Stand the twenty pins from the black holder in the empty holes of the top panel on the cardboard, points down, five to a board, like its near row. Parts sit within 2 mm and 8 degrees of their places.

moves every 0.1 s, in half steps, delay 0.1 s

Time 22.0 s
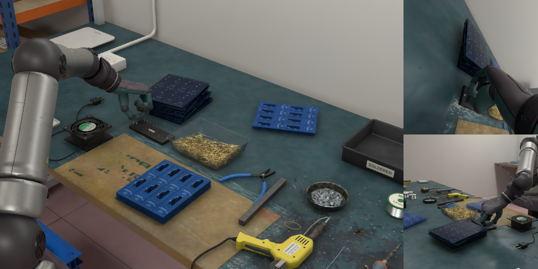C531 R452698595527594478576493565000t517540606i519551608m506543568r490540560l479540555e416614505

R501492497t505522484m500500497r500501497l501501498
hold
Rm500501497r500501498l500500498
hold
hold
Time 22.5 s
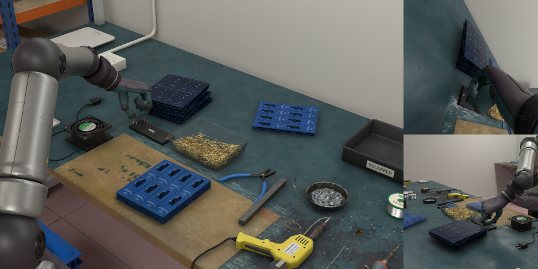C531 R453697595527594478576493565000t517540607i519551609m506544563r490541557l479541552e416614505

R499492498m500501499r500501499l500501499
R500486496
R503476490
R508472482
R519468465
R530466445
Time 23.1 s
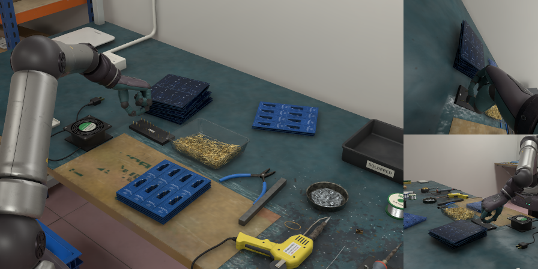C531 R453694593527594478576493565000t517540607i519551609m506545563r490542556l478542551e417611502

R544466421
R553468404499498503500
R558474394e524436422
R561480391e524442422
R559486392
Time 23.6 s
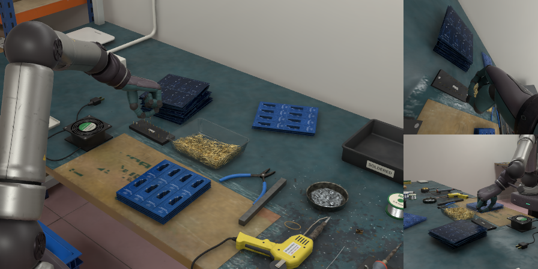C531 R464687575526594478575494565000t517540607i519551609m506545563r490542556l478542551e421597486

R559488392498498501500
R559492392
R560494389
R561498391
R561500391499498503500
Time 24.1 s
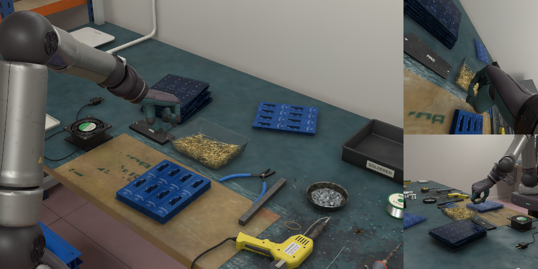C531 R477686552526594478575495566000t517540607i519551609m506545563r490542556l478542551e422588471

R559506392
R558510394
R550516408
R542520426
R527524449
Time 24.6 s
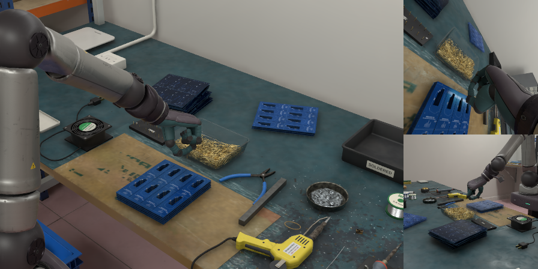C531 R489688530525594477574496567000t517540607i519551609m506545563r490542556l478542551e423584460

R516522468
R507516484498498501500
hold
hold
hold
